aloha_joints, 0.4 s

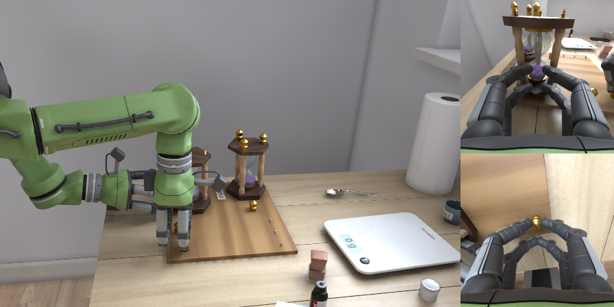R joints -20 -24 69 46 144 111 -97, 437 -70 34, 0 0 -100, -17 -99 0, 11, tips 19 -14 146, 18 13 146, -18 5 145, -18 -5 145. L joints -51 -28 12 83 68 66 3, 437 85 49, 98 11 -16, 11 -99 1, 13, tips 18 15 146, 18 -15 146, -18 -15 147, -18 15 147. Torso joints 726. Base. Camera 414 -733 506, 16 90 -41, 99 -16 4
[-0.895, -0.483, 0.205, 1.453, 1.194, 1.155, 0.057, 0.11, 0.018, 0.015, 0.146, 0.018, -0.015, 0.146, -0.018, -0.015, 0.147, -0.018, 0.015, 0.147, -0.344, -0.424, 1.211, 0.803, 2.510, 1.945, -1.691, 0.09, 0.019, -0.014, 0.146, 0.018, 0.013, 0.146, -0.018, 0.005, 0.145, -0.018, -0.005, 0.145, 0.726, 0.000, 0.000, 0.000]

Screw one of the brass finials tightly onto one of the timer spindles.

[-0.887, -0.481, 0.199, 1.442, 1.205, 1.143, 0.069, 0.11, 0.018, 0.015, 0.146, 0.018, -0.015, 0.147, -0.018, -0.016, 0.147, -0.018, 0.015, 0.147, -0.389, -0.436, 1.317, 0.792, 2.446, 2.065, -1.821, 0.00, 0.019, -0.003, 0.141, 0.018, -0.004, 0.139, -0.018, -0.009, 0.138, -0.018, 0.008, 0.138, 0.725, 0.000, 0.000, 0.000]
